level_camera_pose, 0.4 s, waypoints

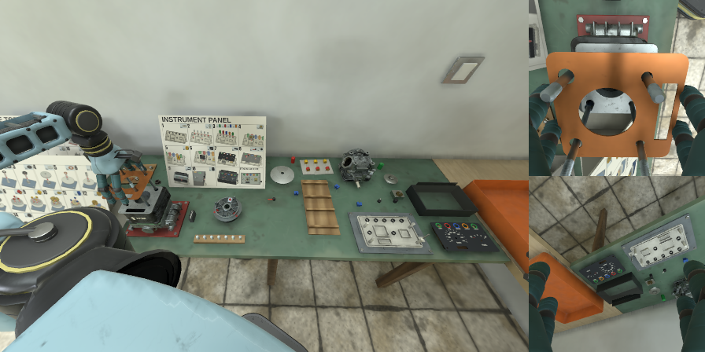R 482 322 58, 17 94 29, -85 0 52, 112, tips 19 -66 131, 19 66 131, -19 66 131, -19 -66 131. L -407 454 368, -1 100 0, -2 0 -100, 105, tips 19 61 132, 19 -61 132, -19 -61 132, -19 61 132. Base. Head 31 49. Camera 1460, 0 75 66, 100 0 0
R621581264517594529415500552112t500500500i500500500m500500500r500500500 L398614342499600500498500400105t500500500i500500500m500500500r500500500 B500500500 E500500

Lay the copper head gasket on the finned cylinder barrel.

R621581265517594529415500552112 L398628342498600499499499400090t500492502i500514503m500514503r500486503
